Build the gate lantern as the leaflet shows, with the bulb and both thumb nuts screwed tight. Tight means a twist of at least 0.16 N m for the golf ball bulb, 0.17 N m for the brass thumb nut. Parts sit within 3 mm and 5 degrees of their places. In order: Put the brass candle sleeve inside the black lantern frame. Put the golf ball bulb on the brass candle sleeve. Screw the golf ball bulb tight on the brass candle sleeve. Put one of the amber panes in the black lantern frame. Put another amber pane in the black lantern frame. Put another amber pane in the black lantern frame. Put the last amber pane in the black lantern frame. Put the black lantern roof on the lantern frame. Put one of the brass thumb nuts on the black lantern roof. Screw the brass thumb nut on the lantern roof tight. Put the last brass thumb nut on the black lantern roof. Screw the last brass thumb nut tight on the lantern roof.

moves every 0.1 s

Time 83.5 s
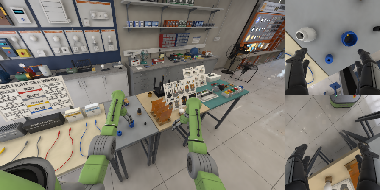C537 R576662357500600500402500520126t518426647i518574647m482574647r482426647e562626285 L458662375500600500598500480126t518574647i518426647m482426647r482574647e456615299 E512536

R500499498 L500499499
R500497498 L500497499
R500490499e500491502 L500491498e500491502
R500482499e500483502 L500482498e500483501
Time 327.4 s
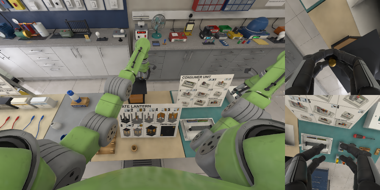C557 R646624330500600500597500524039t518473647i518528646m482528646r482472646e591586281 L504642380509600496452501412000t518507643i518496642m482484646r482516646e473585309 E498556

L494499492500558500500t500495498i500506497m500518493r500481493
L492499494500558501500t500496498i500504498m500517493r500483493
L492499495500558501500t500506503i500491505m500503501r500497501
L491499496500558501500i500491504m500504500r500496500
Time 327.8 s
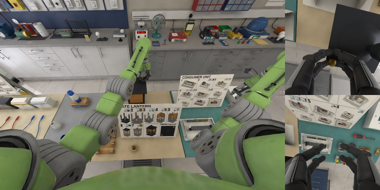C557 R646624330500600500597500524039t518473647i518528646m482528646r482472646e591586281 L500642378501600491401500487001t518509645i518492644m482483647r482518647e474587310 E498556

L491499498499559500500m500505500r500495500
L491500500499558500500m500506499r500493499
L491501501500558500500t500503501m500506499
L492501502500558500500t500505501m500507498r500491497
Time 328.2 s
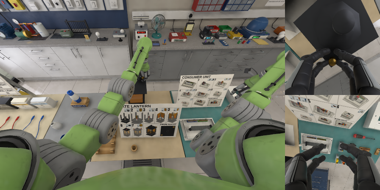C557 R646624330500600500597500524039t518473647i518528646m482528646r482472646e591586281 L497642379494600493424500564009t518511646i518486646m482483648r482518648e475589311 E498556

L493501503500558501500m500508498r500491497
L494501504501558501500r500490496
L495502505501558500500t500499500i500501501m500509497r500489496
L497501506500558500500r500489496
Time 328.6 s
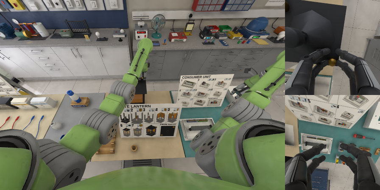C557 R646624330500600500597500524039t518473647i518528646m482528646r482472646e591586281 L495642382490600500496500600012t518514646i518486647m482483648r482517648e476595310 E498556

L499500506500557500500m500510496r500489496
L500500504501549500500m500511496r500488496
L500500503501541500500m500512496
L501500502501536500500m500512495r500487495
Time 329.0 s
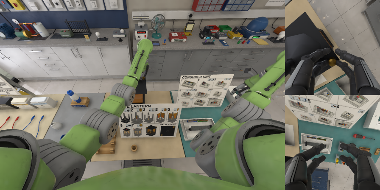C557 R646624330500600500597500524039t518473647i518528646m482528646r482472646e591586281 L496642385492599506559500581011t518513646i518487647m482483648r482517648e475599310 E498556

L501500502500532500500m500513495
L500500501500521500500r500486495
Lm500514495
Lr500485495
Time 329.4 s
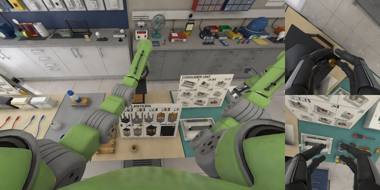C557 R646624330500600500597500524039t518473647i518528646m482528646r482472646e591586281 L497642385494599508577500563011t518513646i518487647m482483647r482516647e475600310 E498556

Lm500515494
Lt500503500i500497499m500512494r500487494
Lt500509500i500491500m500506495r500493495
L498499498500498500500t500511500i500489500m500503495r500497495
Lm500501496r500499496
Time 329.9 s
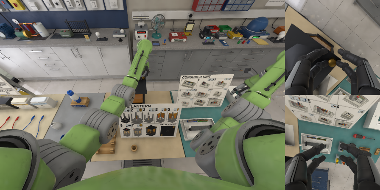C557 R646624330500600500597500524039t518473647i518528646m482528646r482472646e591586281 L497642385493599508577500564028t518522647i518478647m482483645r482517645e475600310 E498556

L498497498501495500500m500500498r500500498
L497491496501483500500m500499499r500500499
L497486494500470499500m500499500r500501500
L500489492498464497500m500497501r500503501
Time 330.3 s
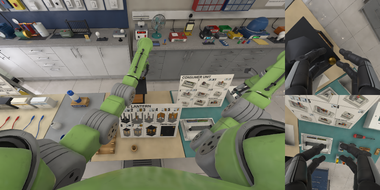C557 R646624330500600500597500524039t518473647i518528646m482528646r482472646e591586281 L497639384492600506555499584033t518525647i518476647m482481644r482518644e476598310 E498556

L503496491497462495500m500495503r500506502
L506500492497462493500m500495503r500506503
L507500495498462493500r500504502
L507500497499462492500
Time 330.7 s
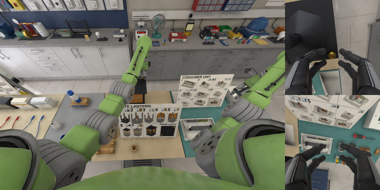C557 R646624330500600500597500524039t518473647i518528646m482528646r482472646e591586281 L500639382500600501503499600033t518525647i518475647m482476647r482524647e475595310 E498556

L507499499500462492500m500499500
L507499501501462493500
L506499503502462494500
L502505504502463495500
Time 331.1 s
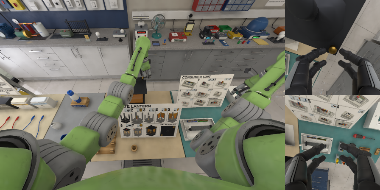C557 R646624330500600500597500524039t518473647i518528646m482528646r482472646e591586281 L503639383507600504457500590033t518525647i518475647m482476647r482524647e474595309 E498556

L498510504502465497500
L497509501501477499500
L498503499
hold
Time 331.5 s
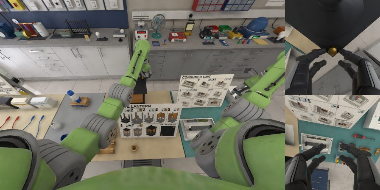C557 R646624330500600500597500524039t518473647i518528646m482528646r482472646e591586281 L503642385508599508429500571033t518525647i518475647m482475647r482524647e473597308 E498556

hold
L499499498t500497500i500503500m500503500r500497500
Lt500492500i500509500m500508500r500492500
Lt500497499i500505499m500504499r500496499
Lt500487496i500520493m500520493r500480493
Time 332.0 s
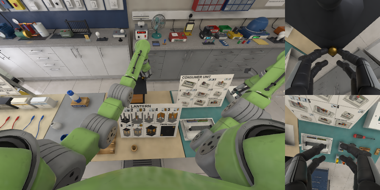C557 R646624330500600500597500524039t518473647i518528646m482528646r482472646e591586281 L503642385508599508430500571022t518519646i518481647m482481647r482519647e473597308 E498556

L499499499t500497500i500503500m500503500r500497500
Lt500502501i500499500m500502501r500498501
L499499498t500498499i500506498m500500501r500500501
Lt500484493i500525488m500520490r500480490
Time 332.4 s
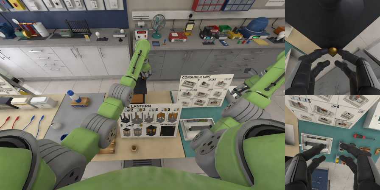C557 R646624330500600500597500524039t518473647i518528646m482528646r482472646e591586281 L503642385508599508430500571019t518518646i518483646m482487645r482512645e473597308 E498556

Lt500473486i500539477m500535478r500465478
Lt500470483i500542473m500534476r500466476
Lt500470484i500541474m500530480r500470480
Lt500471485i500540475m500529481r500471481
L499498498500502500500t500472486i500539476m500528482r500472482
